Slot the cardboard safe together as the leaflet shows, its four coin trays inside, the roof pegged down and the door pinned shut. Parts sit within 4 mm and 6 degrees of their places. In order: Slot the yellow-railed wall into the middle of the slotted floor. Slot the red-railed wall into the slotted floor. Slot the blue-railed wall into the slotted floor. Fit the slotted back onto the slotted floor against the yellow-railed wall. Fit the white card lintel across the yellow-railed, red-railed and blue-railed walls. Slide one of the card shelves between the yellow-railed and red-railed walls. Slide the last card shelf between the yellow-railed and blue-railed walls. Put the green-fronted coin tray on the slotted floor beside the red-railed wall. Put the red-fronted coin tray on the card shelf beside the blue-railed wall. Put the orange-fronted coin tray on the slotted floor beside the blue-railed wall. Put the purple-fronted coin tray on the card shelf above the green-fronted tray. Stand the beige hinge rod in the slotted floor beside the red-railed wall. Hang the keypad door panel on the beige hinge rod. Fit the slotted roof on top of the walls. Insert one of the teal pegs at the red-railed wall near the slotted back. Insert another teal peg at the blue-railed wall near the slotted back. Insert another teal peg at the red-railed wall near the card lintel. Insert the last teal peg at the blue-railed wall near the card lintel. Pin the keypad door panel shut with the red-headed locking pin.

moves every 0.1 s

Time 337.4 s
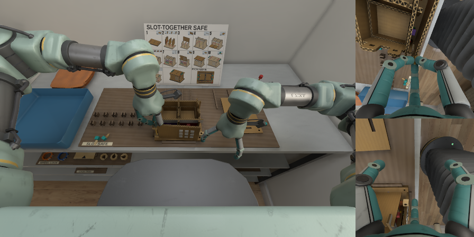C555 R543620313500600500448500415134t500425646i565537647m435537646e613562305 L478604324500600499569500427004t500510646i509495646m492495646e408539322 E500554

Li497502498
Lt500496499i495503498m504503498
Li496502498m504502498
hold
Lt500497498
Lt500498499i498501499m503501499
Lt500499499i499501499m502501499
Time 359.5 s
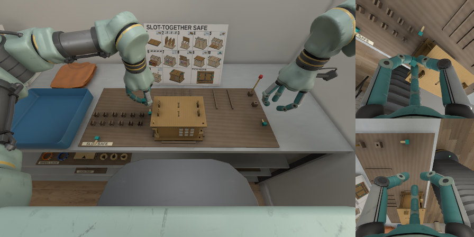C555 R584590332499600500448500414028t500478647i519511647m481511646e632540281 L470598345495600508546496589015t500515646i514492645m486492645e403542320 E500554

R499498499 L519516507501511500500
L505513502
hold
hold
hold
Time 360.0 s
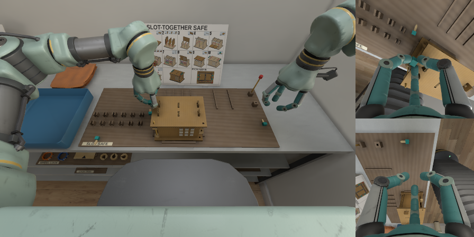C555 R584589332499600500448500414028t500478647i519511647m481511646e632540282 L473602346496600508551495586015t500515646i514492645m486492645e408544322 E500554

hold
hold
L500501498500500501500
L500502498500501502500
L501503498
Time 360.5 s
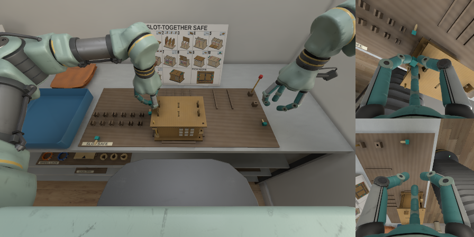C555 R584590332499600500448500414028t500478647i519511647m481511646e632540281 L474602346495600508552496585015t500515646i514492645m486492645e409545322 E500554

L502502499500501502500
L504501499
L505500499500500500500
L505500499500500498500
L504500499500500497500
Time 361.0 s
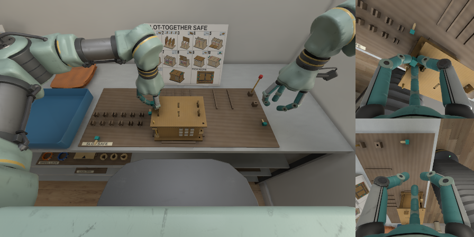C555 R584590332499600500448500414028t500478647i519511647m481511646e632540281 L476603346494600508552496585015t500515646i514492645m487492645e411545323 E500554

hold
L501499499t500496498i495502498m503503499
hold
L500499498
hold
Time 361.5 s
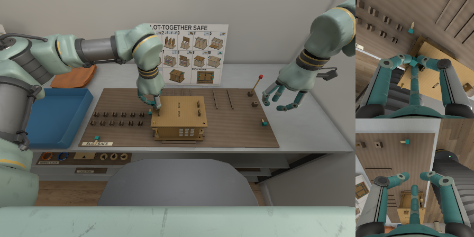C555 R584590332499600500448500414028t500478647i519511647m481511646e632540282 L476603346496600508552495585015t500514645i514492646m487492645e411545323 E500554

hold
hold
hold
hold
hold
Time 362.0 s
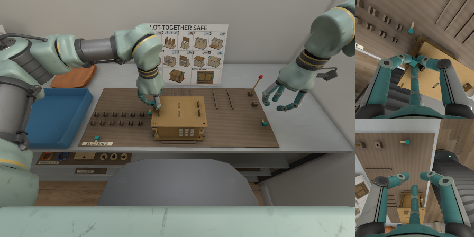C555 R584590332499600500448500414028t500478647i519511647m481511646e632540281 L476603346496600508552495585015t500515646i514492646m487493645e411545323 E500554

hold
hold
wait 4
Lt500498499i497501499m501501499
Lt500501500i501500500m499500500
Lt500502500i501499500m498499500
